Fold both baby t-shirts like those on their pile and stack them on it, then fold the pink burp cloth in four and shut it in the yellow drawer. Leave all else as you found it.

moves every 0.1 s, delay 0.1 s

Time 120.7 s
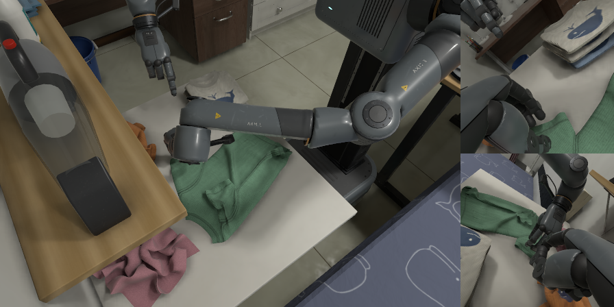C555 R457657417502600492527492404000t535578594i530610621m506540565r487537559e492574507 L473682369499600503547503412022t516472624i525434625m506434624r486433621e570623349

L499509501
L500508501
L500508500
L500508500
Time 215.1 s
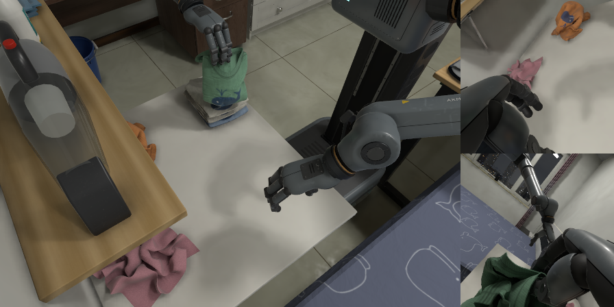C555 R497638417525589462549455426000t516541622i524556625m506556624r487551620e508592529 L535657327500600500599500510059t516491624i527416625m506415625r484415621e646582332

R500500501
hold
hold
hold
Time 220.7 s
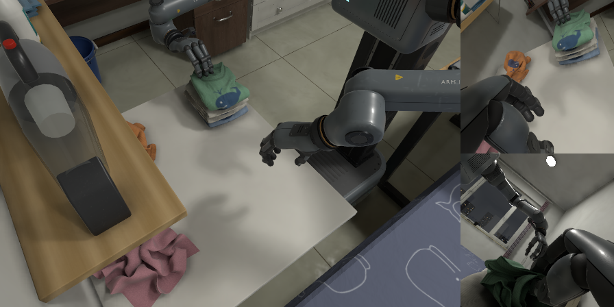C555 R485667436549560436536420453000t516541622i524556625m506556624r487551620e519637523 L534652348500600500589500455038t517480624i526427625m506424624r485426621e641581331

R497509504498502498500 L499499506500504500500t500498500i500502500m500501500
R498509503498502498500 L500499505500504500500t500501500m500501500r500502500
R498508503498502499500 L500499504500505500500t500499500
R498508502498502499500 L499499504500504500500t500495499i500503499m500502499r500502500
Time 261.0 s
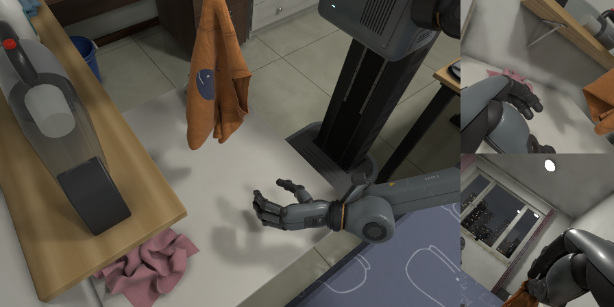C555 R494571374555564446545423455000t518542622i524557624m506555624r487551620e491568487 L525665333443534575581509558050t517486624i527420624m506420625r484419621e648611328

L493499510501500501500
L490498513
L488497515t500499500r500501500
L486498518501500500500t500499500i500501500m500501500
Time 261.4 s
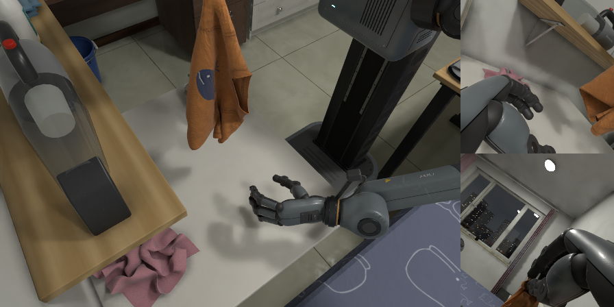C555 R494571374555564446545423455000t518542622i524557624m506555624r487551620e491568487 L522665336443533575581509558050t517486624i527420624m506420625r484419621e647613328

L485498519t499500500
L483497522502500500500t500501500
L482497523t500499500
L482498524501500499500t501500500
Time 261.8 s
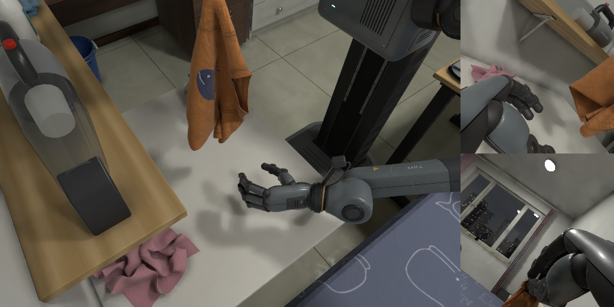C555 R494571374555564446545423455000t518542622i524557624m506555624r487551620e491568487 L515664344443532576581508558049t516486624i527420624m506420625r484420621e645619329

L482497524501500499500t500499500r500501500
L482497524501500499500i500501500m500501500
L482498523501500499500i500500501
L483498522501500499500i500501500
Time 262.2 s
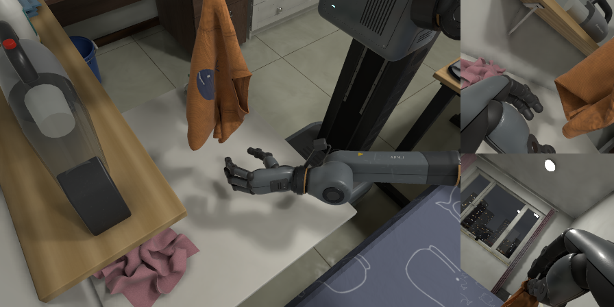C555 R494571374555564446545423455000t518542622i524557624m506555624r487551620e491568487 L508663355444531577581505558048t517486624i527421624m506421625r485421621e641628332

L484498521501500498500r500501500
L486498520501500498500i500501500
L488498517501500498500
L491499514
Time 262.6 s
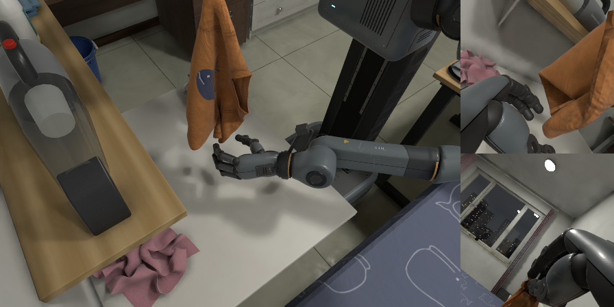C555 R494571374555564446545423455000t518542622i524557624m506555624r487551620e491568487 L500662364445531577582502558047t517485624i526422625m506421625r485421621e636637336

L492499511501500499500
hold
L499500501
hold
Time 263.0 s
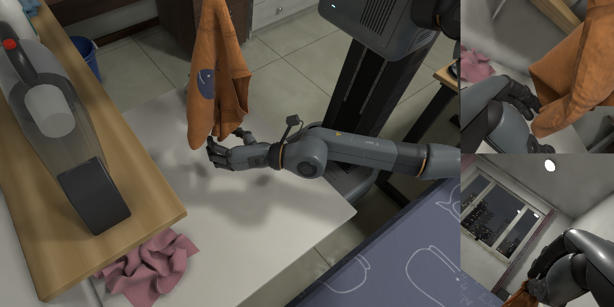C555 R494571374555564446545423455000t518542622i524557624m506555624r487551620e491568487 L497662369445531578582500558047t517485624i526422625m506421625r485422621e633641339

hold
hold
hold
hold
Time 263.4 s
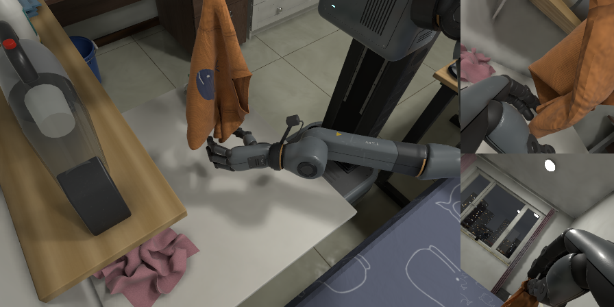C555 R494571374555564446545423455000t518542622i524557624m506555624r487551620e491568487 L497662369445531578582500558047t517485624i526422625m506421625r485422621e633641339

hold
hold
hold
hold
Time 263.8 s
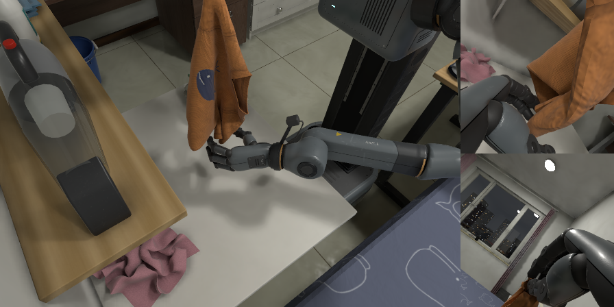C555 R494571374555564446545423455000t518542622i524557624m506555624r487551620e491568487 L497662369445531578582500558047t517485624i526422625m506421625r485422621e633641339

hold
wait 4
Lt500497500i500503500m500503500r500503500
Lt500496500m500502500
Lt500499500i500501500r500501500
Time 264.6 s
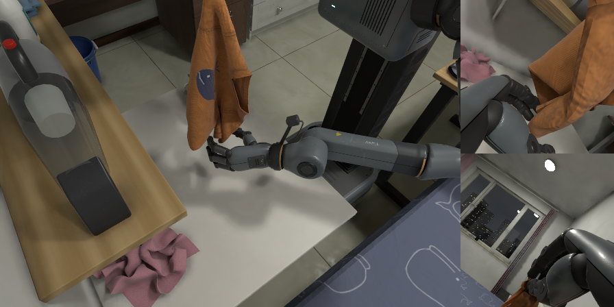C555 R494571374555564446545423455000t518542622i524557624m506555624r487551620e491568487 L497662369445531578582500558044t517484624i526423625m506423625r485423621e633641339

Lt500497500i500502500m500501500r500501500
Lt501492499i500505499m500503499r500503500
Lt500497500i500503500m500504500
Lt500496500i500503500m500502500r501506500
Lt500502500i500500501r500501500
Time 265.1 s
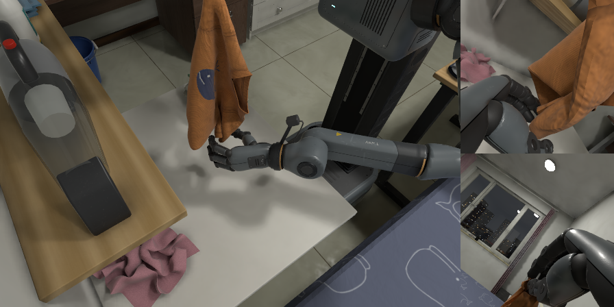C555 R494571374555564446545423455000t518542622i524557624m506555624r487551620e491568487 L497662369445531578582500558035t517478623i526427624m506426624r485426621e633641339

Lt500501500r500503500
Lt500496499i500503499m500502499r500504500
Lt500498500i500502499m500503500r500501500
Lt500496500i500505499m500501500r500503500
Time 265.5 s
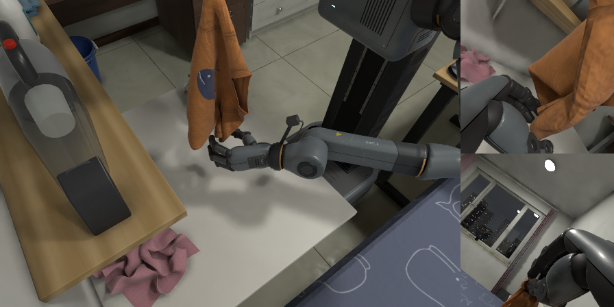C555 R494571374555564446545423455000t518542622i524557624m506555624r487551620e491568487 L497662369445531578582500558034t517478623i526428625m506427624r485430621e633641339

Lt500492499i499507499m500502500r500503500
Lt500501500i500499500m500500501r500500499
Lt500498500i500499500m500502500r500503500
Lt500498500i500500501m500503500
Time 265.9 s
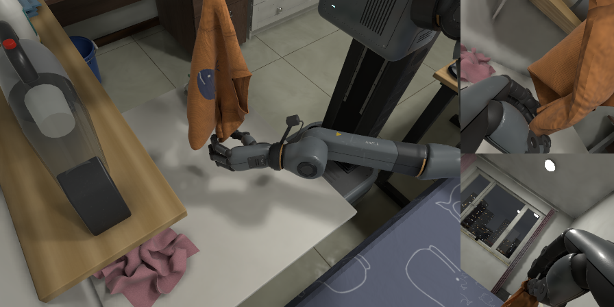C555 R494571374555564446545423455000t518542622i524557624m506555624r487551620e491568487 L497662369445531578582500558024t517472623i525434624m506429624r486433621e633641339

L500500499t500493499i500504500m500504499
Lt501490498i499506499m500504499r500502500
Lt501487497i499508498m500505499r500503500
hold
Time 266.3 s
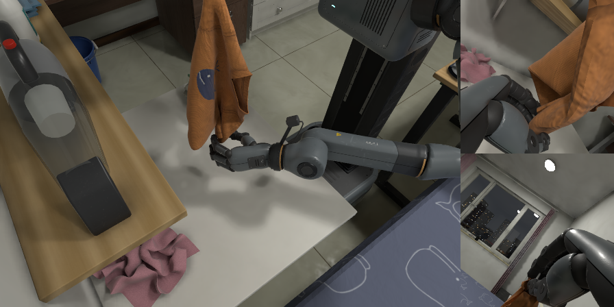C555 R494571374555564446545423455000t518542622i524557624m506555624r487551620e491568487 L497662368445531578582500558016t517467622i525436624m506433624r486436621e633641338

L501499500t501492497i500506498m500505499r500503500
Lt500495498i500505499m500504499r500503500
L501500499t500495498r500503500
Lm500502500
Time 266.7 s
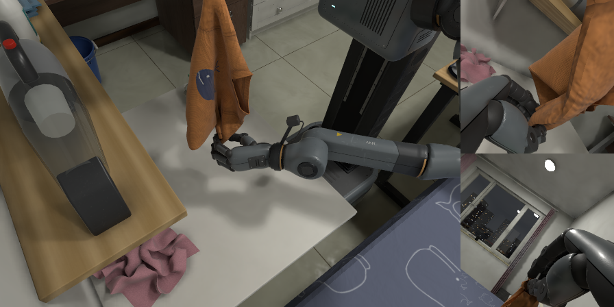C555 R494571374555564446545423455000t518542622i524557624m506555624r487551620e491568487 L497662368445531578582500558001t518458619i525442622m506439623r486440621e633640338

Lt501495499i500505499m500502500r500502500
Lt501494499m500502500
Li500506498m500503499r500502500
Lt501493498i499507498r500502500
L500500499m500503500
hold
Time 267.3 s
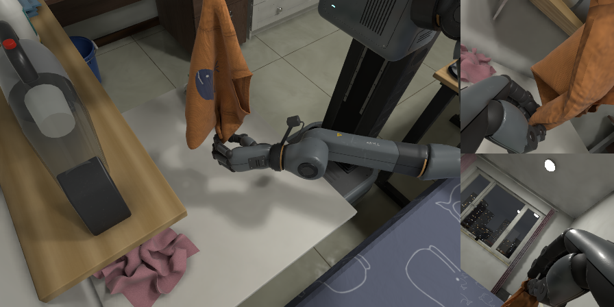C555 R494571374555564446545423455000t518542622i524557624m506555624r487551620e491568487 L498662368445531578582500558000t518457620i525442624m506441623r487443621e633640338

Lt501492497i499508497m500503499r500501500
Lm500503499r500502500
hold
hold
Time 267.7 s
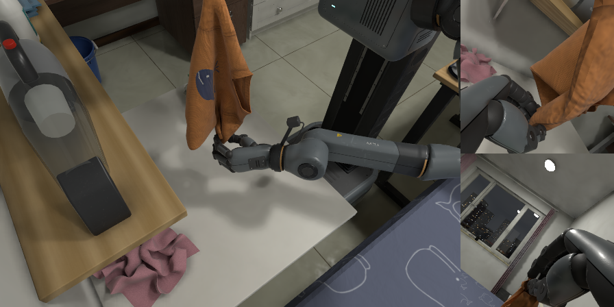C555 R494571374555564446545423455000t518542622i524557624m506555624r487551620e491568487 L497662368445531578582500558000t517457621i525442624m506442623r487445621e633640338

Lt501491497i499509497
hold
Lm500503499
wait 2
R499500503501501500500 L506497493r500501500
R498501505502503500500 L511495485499500500500m500503499
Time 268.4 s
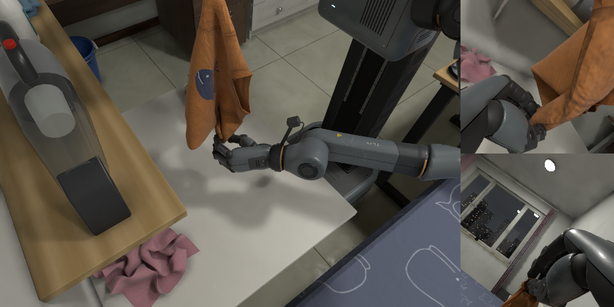C555 R494571374555564446545423455000t518542622i524557624m506555624r487551620e491568487 L497662368445531578582500558000t517457621i525442624m506443624r487446621e633640338

R498502507503504500500 L514493482498500500500
R498503508503505500500 L515493481497500499500
R498503508503505500500 L516492480497500499500
R498503508504505500500 L516492480i499510497
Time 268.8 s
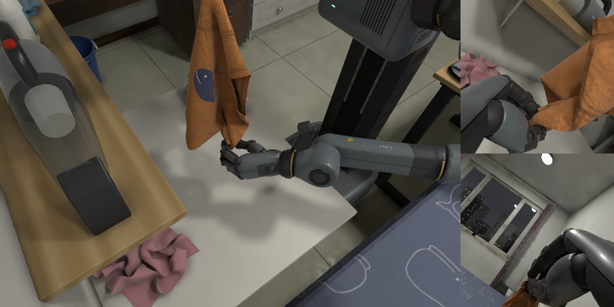C555 R493572377552566446542425449000t518542622i524557624m506555624r487551620e491567492 L503660360445534577582501558000t517457621i525442624m506443624r487447621e638632333

R498503508504505499500 L517491479498500500500
R498503508504505499500 L517490479497500500500m500503499
R499503509504506499500 L518489479496500499500t501490496m500504499
R499504509504506499500 L518488479496500499500
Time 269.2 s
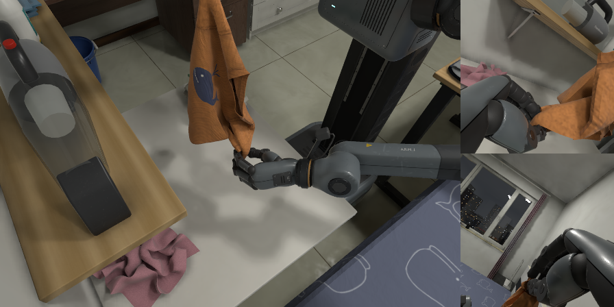C555 R492573380548569446538428442000t518542622i524557624m506555624r487551620e493566497 L510656351445537575581503558000t517457621i524442624m506443624r487447621e644619329

R498504509505506499500 L518487479496500499500t501489496r500501500
R498504509505507499500 L518486480496500499500
R500504508505507498500 L517485481496500500500i499510496
R500505508505507497500 L517484482496500500500
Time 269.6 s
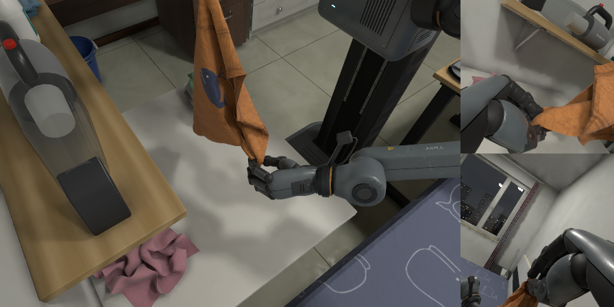C555 R491575384544572446530431434000t517542622i524557624m506556624r487551620e495565504 L518650342445542572581506558000t517457621i524442624m506444624r487447621e649604327

R500505508506507497500 L517483483496500499500m500504498
R500506508506508497500 L516483484496500499500
R501506507505508497500 L516481485495500499500
R501506507505508497500 L516479486495500499500
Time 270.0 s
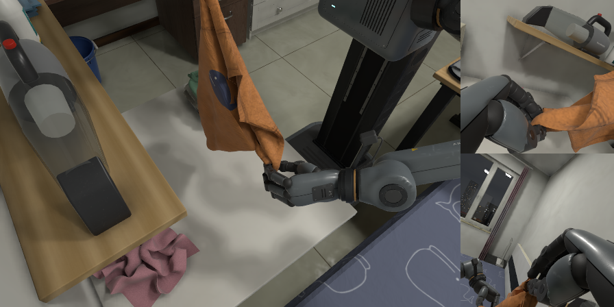C555 R491578387542574447519436425000t517542622i524557624m506556624r487551620e497564510 L525643334445547569581509558000t517457621i524442624m506444624r487448621e653591328

R501506508506508496500 L516477487495500500500
R502507508506508496500 L516476488494500500500
R502508507506509495500 L516475489494500499500
R502507507506509495500 L516474491494500499500
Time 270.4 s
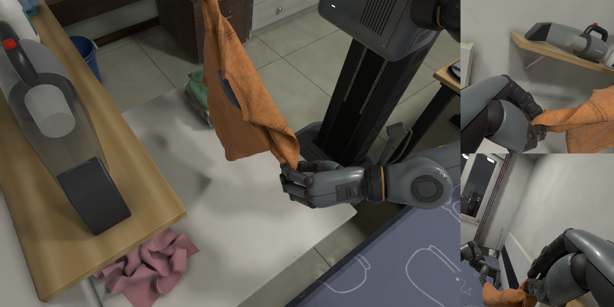C555 R491581390540576449506442419000t517542622i524557624m506556624r487551620e500564516 L532634328445553565581513557000t517457621i524442624m506444624r487448621e658580333

R502507507505509495500 L515474492494499500500
R503507506505509495500 L514474493495499500500
R503507506504509494500 L512475495495500500500
R503506505504509494500 L511476495494500500500
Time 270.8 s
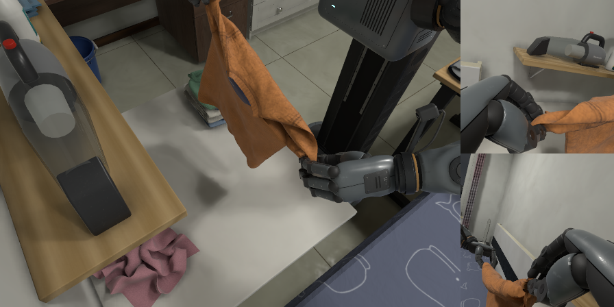C555 R492584393539577449490449415000t517542622i524557624m506556624r487551620e503564521 L539623324445559559580517557000t517457621i524442624m506444624r487448621e663570339

R503506504504509495500 L510477497494499500500
R503506504503510495500 L509478498495499500500
R503506504502510495500 L508480499495499500500
R503505504502509495500 L507481499495499500500
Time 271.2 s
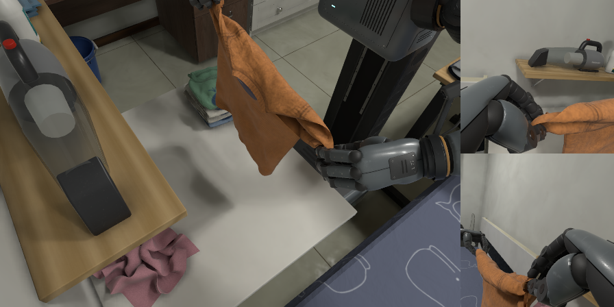C555 R493586395538576448476454415000t517542622i524557624m506556624r487551620e506564525 L543614323445564554580521557000t517457621i524442624m506444624r487448621e667563346

R503506504502509495500 L506481499495499500500
R503505503502509496500 L506482500495500501500
R503505503502509496500 L506483500496500501500
R503504503501509496500 L506483500496499500500
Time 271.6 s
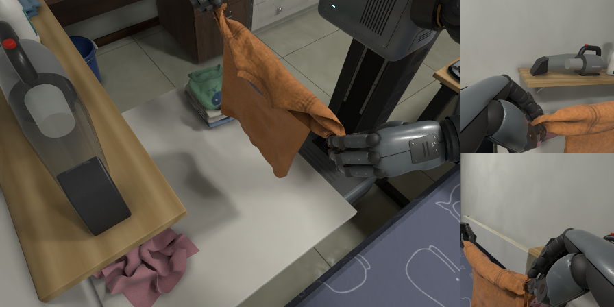C555 R495589396536575444459459418000t517542622i524557624m506556624r487551620e509564528 L546605322444568547579527556000t517457621i524442624m506444624r487448621e669558352

R503504503501508496500 L506485501496499500500
R503504503501508496500 L505486501496499501500
R502504502501508497500e507493503 L504487501496499501500
R502503502500507497500e508490502 L503487501496499500500
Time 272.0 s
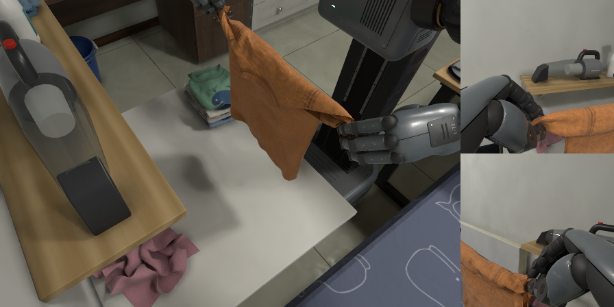C555 R496591398533573441446463424000t517542622i524557624m506556624r487551620e511564531 L549598323443570542578530555000t517457621i524442624m506444624r487448621e671554357

R502502501500505498500 L503488502497499500500
R500503501500503499500 L503490502497499501500
R499502501500502499500 L501494501
hold
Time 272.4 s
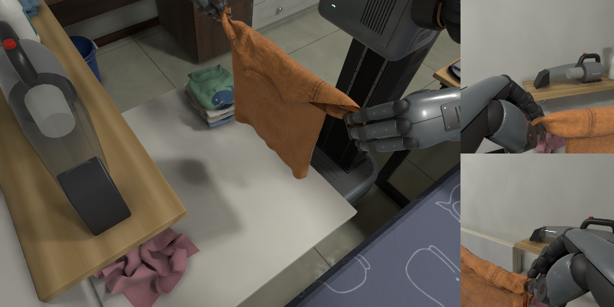C555 R497592398531572438439465429000t517542622i524557624m506556624r487551620e514561531 L550593323441572538577534555000t517457621i524442624m506444624r487448621e672552361

hold
L501500500
hold
R500500500
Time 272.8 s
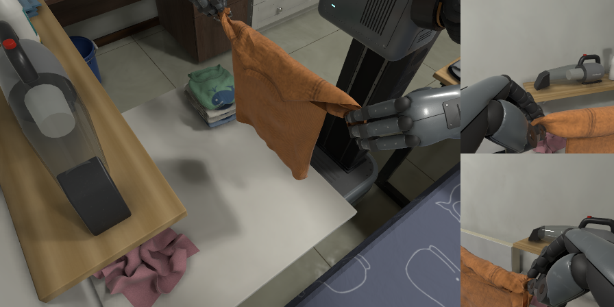C555 R496592398531572438439465429000t517542622i524557624m506556624r487551620e514561532 L550593323441572537577534554000t517457621i524442624m506444624r487448621e673552362

hold
hold
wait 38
R503507502501496501500 L503506501499506499500
R506514504502493502500 L506514502498512498500
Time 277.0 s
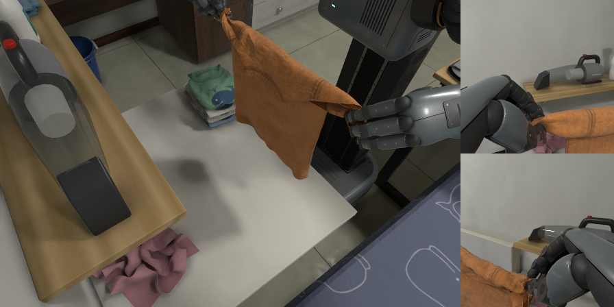C555 R496592398531572438439465429000t517542622i524557624m506556624r487551620e514561531 L550593323441572537577534554000t517457621i524442624m506444624r487448621e673552362

R507518504502492502500 L507518503498515498500
R507518504503492502500 L507518504498515498500
R508518505503491502500e496509500 L508518504498515498500
R508518505502491502500e496509500 L508517504498514498500
